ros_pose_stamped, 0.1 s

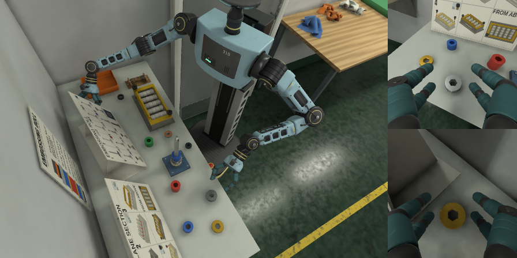R 565 -503 811, 63 34 -70, 47 -88 0, 65, tips 19 -41 131, 19 40 131, -19 40 131, -19 -40 131. L 459 319 889, 83 0 -55, 1 -100 1, 59, tips 19 38 131, 19 -38 131, -19 -37 131, -19 37 131. Base. Camera 872 422 1893, -46 -31 -83, -64 76 7
right_pose: {position: {x: 0.5655, y: -0.5035, z: 0.8109}, orientation: {x: -0.896, y: -0.222, z: -0.373, w: 0.095}}
right_gripper: {position: 0.0650}
right_thumb: {thumb_x: 0.0186, thumb_y: -0.0412, thumb_z: 0.1313}
right_index: {index_x: 0.0186, index_y: 0.0400, index_z: 0.1309}
right_middle: {middle_x: -0.0186, middle_y: 0.0400, middle_z: 0.1309}
right_ring: {ring_x: -0.0186, ring_y: -0.0399, ring_z: 0.1308}
left_pose: {position: {x: 0.4594, y: 0.3189, z: 0.8887}, orientation: {x: 0.881, y: 0.008, z: 0.473, w: 0.002}}
left_gripper: {position: 0.0593}
left_thumb: {thumb_x: 0.0186, thumb_y: 0.0376, thumb_z: 0.1311}
left_index: {index_x: 0.0186, index_y: -0.0380, index_z: 0.1312}
left_middle: {middle_x: -0.0186, middle_y: -0.0372, middle_z: 0.1306}
left_ring: {ring_x: -0.0186, ring_y: 0.0374, ring_z: 0.1314}
base: {forward: 0.0000, left: 0.0000, turn_left: 0.000}

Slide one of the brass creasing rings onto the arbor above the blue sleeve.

right_pose: {position: {x: 0.5677, y: -0.5022, z: 0.7894}, orientation: {x: -0.897, y: -0.228, z: -0.369, w: 0.092}}
right_gripper: {position: 0.0550}
right_thumb: {thumb_x: 0.0186, thumb_y: -0.0380, thumb_z: 0.1312}
right_index: {index_x: 0.0186, index_y: 0.0360, index_z: 0.1308}
right_middle: {middle_x: -0.0186, middle_y: 0.0360, middle_z: 0.1308}
right_ring: {ring_x: -0.0186, ring_y: -0.0359, ring_z: 0.1308}
left_pose: {position: {x: 0.4596, y: 0.3189, z: 0.8886}, orientation: {x: 0.881, y: 0.008, z: 0.473, w: 0.002}}
left_gripper: {position: 0.0596}
left_index: {index_x: 0.0186, index_y: -0.0375, index_z: 0.1312}
left_middle: {middle_x: -0.0186, middle_y: -0.0375, middle_z: 0.1306}
left_ring: {ring_x: -0.0186, ring_y: 0.0377, ring_z: 0.1314}
base: {forward: -0.0001, left: 0.0001, turn_left: 0.000}
